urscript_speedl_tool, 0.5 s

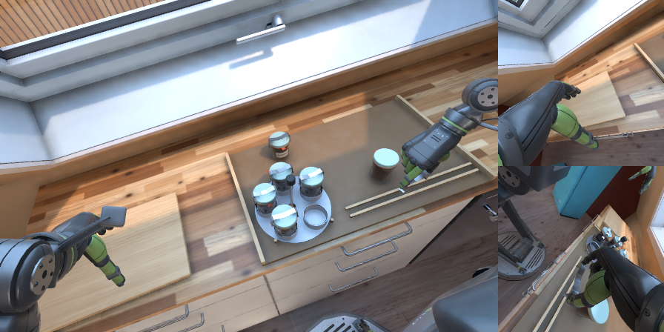R 337 582 383, -1 100 1, -90 -1 -43, 47, tips 15 5 125, 16 89 126, 7 43 64, -10 41 57, -22 41 52. L -319 414 170, 0 100 0, 53 0 -85, 96, tips 15 12 123, 21 -106 124, 4 -106 125, -13 -107 122, -28 -104 102. Base. Camera 720, -12 77 63, 99 16 0

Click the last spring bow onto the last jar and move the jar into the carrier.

speedl(in_tool([-0.185, -0.033, -0.011, 0.01, 0.00, -0.06]), a=5) # right
rq_move(170) # right
set_thumb([0.000, 0.000, 0.000]) # right
set_index([0.000, 0.000, 0.000]) # right
set_middle([0.000, 0.002, -0.002]) # right
set_ring([-0.001, 0.002, -0.001]) # right
set_little([0.000, 0.000, 0.000]) # right
speedl(in_tool([0.001, -0.003, 0.001, 0.00, 0.00, 0.00]), a=5) # left
rq_move(0) # left
set_thumb([0.000, 0.000, 0.000]) # left
set_index([0.000, 0.000, 0.000]) # left
set_middle([0.000, 0.000, 0.000]) # left
set_ring([0.000, 0.000, 0.000]) # left
set_little([0.000, 0.000, 0.000]) # left
set_base([0.000, 0.000, 0.000])
